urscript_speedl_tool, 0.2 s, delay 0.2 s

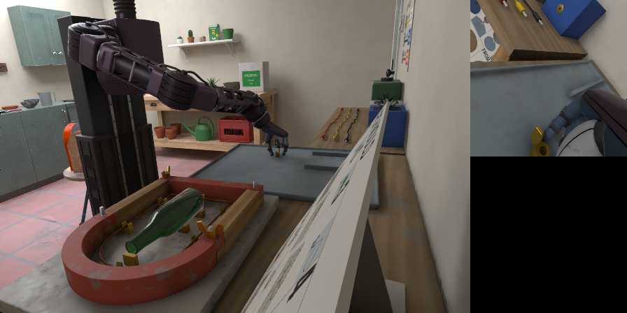R 129 299 998, 0 100 0, 100 0 4, 16, tips 13 19 104, 13 59 106, 5 36 62, -8 34 56, -18 33 50. Base. Camera 321, -2 29 96, 100 6 0

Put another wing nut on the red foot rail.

speedl(in_tool([-0.005, 0.001, 0.005, 0.00, 0.00, 0.00]), a=5)
rq_move(204)
set_thumb([0.000, 0.000, 0.000])
set_index([0.000, 0.000, 0.000])
set_middle([0.000, 0.000, 0.000])
set_ring([0.000, 0.000, 0.000])
set_little([0.000, 0.000, 0.000])
set_base([0.000, 0.000, 0.00])
